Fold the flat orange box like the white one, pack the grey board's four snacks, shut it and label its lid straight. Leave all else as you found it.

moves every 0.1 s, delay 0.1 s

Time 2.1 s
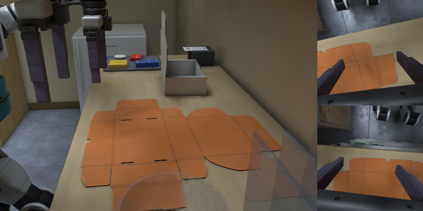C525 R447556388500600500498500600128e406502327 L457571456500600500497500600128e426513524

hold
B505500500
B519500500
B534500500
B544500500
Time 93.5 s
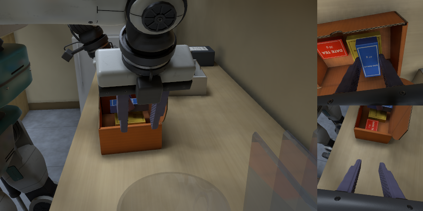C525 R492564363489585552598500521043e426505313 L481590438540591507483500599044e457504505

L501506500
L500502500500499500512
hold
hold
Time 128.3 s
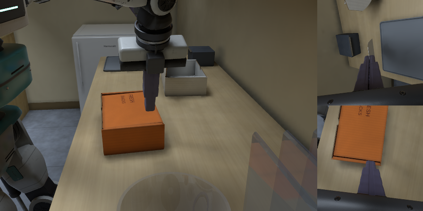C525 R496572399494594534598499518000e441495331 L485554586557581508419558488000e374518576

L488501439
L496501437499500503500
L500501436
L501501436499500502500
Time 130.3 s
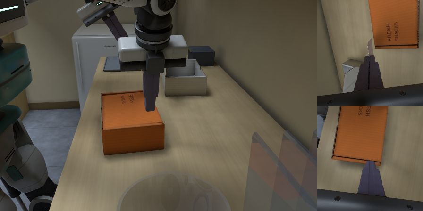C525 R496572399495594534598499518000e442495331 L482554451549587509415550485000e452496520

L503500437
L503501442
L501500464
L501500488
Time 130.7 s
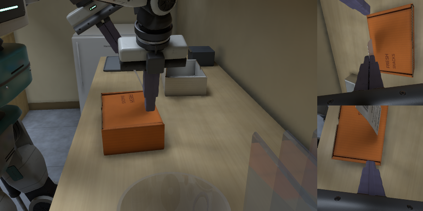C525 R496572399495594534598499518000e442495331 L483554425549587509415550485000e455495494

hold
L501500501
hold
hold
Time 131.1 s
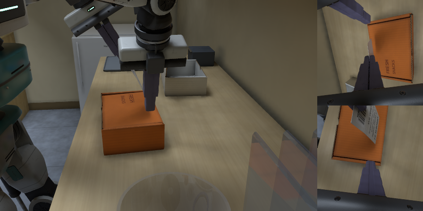C525 R496572399495594534598499518000e442495331 L484554422549586509415550485000e455495491

hold
L499500501
hold
hold
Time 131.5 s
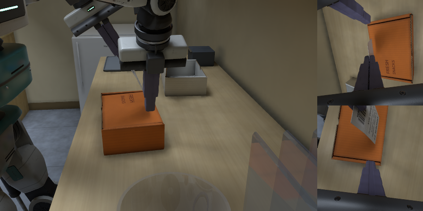C525 R496572399495594534598499518000e442495331 L483554422550586508415550485000e455495491

hold
L503513500
L503527501
L498529500
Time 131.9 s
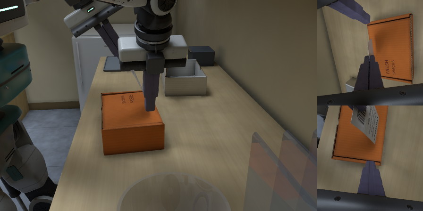C525 R496572399495594534598499518000e442495331 L484556422550586508415550485000e455496491

R500500504 L491524498
R496502520 L485523497
R493504538 L483523497
R492505546 L484523498
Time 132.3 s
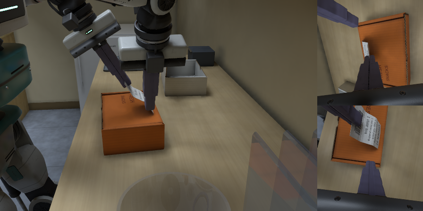C525 R495573402495594534598499518000e443495332 L480568421550586508415550485000e456502490

R492506546500501500500 L486523498
R493515539e514499524 L489520498
R495525530e513504521 L493516498
R497527516 L497510499
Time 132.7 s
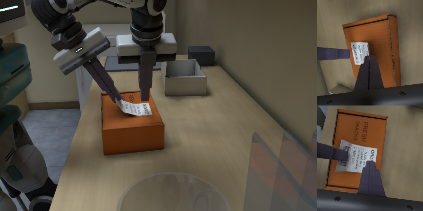C525 R492577421495594533598499517000e449494343 L474577420550586508415550485000e457506487

R500522505 L499503500500500501500
R500512500 L499500500
R499508499
R493499498
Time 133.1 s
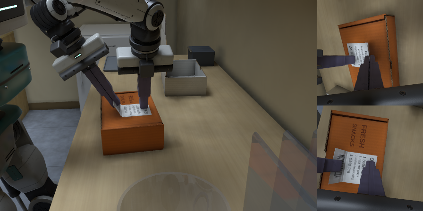C525 R491583426495594534599499517000e452496346 L474580420550586508415550485000e457508487

R485490497
R480491497
R481500497
R486512498
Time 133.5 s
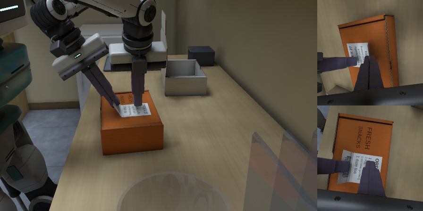C525 R486581425495594534599499517000e449494343 L473580420549587508415550486000e457508486

R492518498 L505500501500499501522
R496516499
L505496501
L504497501
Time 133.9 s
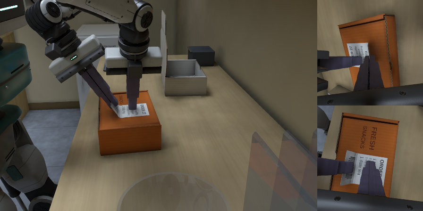C525 R483584425492594534598502517000e450495343 L472580420552585509416552487001e457507485

L501495501
L495485499
R496509498 L489474502499498503516
R494498498 L486472519
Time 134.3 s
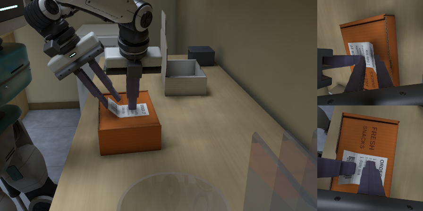C525 R483584424493594534598501517000e450495343 L472577420552585509416553486022e456506485

R489488497e492488494 L486475538500500502516
R481487497e489486491 L487476548e497476545
R473496496 L486475549500500501516e492470547
R480511496 L485475548e489475547
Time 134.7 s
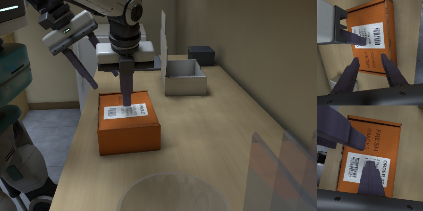C525 R478580423495594534598500517000e446491340 L466566433550586508415551486054e456498498

R491521498 L487478545e488484544
R497517500 L493487529
R498507500500500501510 L498496511
R498489498500500502506
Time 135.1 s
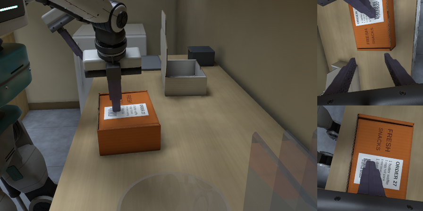C525 R473584422496594534599498517000e445491338 L460556450550586507415550485070e451490516

R499469493500500502522 L501501500
R503458482500500500500
R505463469500500500537
R507473460e476497474
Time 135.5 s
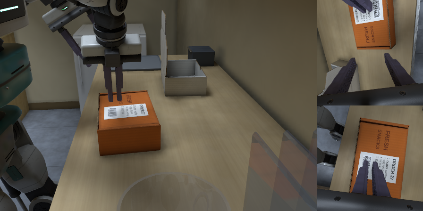C525 R473573419495594534599499517008e441488333 L460557451549587508415550485070e451490516

R508480455500500500540e475501474
R508482453499500500540e476505476
R507484456499500500540e479506480
R504490473500500501540
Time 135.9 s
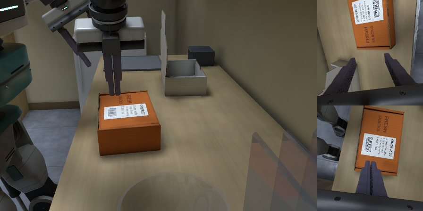C525 R476563400495594534599499517002e430489321 L460557451549587508415550485070e451490516

R502497491500500501540
R501500500499500500534
R500500501
hold
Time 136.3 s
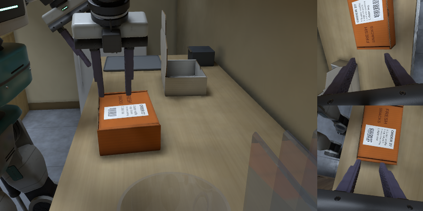C525 R478560393495594534599500517056e426490318 L460557451549587508415550485070e451490516

hold
hold
hold
hold
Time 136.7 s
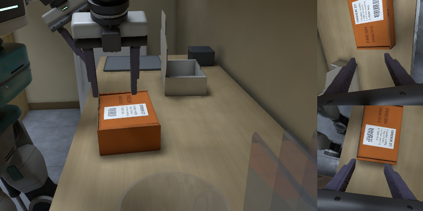C525 R477560393495594534599499517070e426490319 L460557451549587508415550485070e451490516

hold
hold
hold
hold
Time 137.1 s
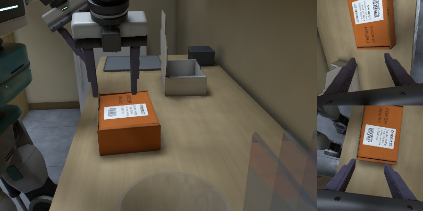C525 R477560393495594534599499517070e427490319 L460557451549587508415550485070e451490516

done
